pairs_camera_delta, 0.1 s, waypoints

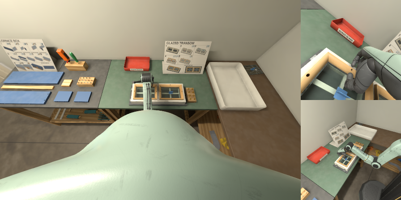R -40 -134 929, 0 51 86, 3 -86 51, 14, tips 22 34 128, 23 81 130, 8 53 87, -14 49 78. Base. Head 0 62. Camera 814, 0 -47 -88

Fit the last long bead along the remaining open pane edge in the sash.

position x=+0 y=-7 z=+4 grip=-1 thumb thumb_x=+0 thumb_y=+0 thumb_z=+0 index index_x=+0 index_y=-2 index_z=+0 middle middle_x=+0 middle_y=+0 middle_z=+2 ring ring_x=+0 ring_y=+0 ring_z=+1 | base forward=+0 left=+0 turn_left=+0.0 | head pan=-0.4 tilt=+0.0
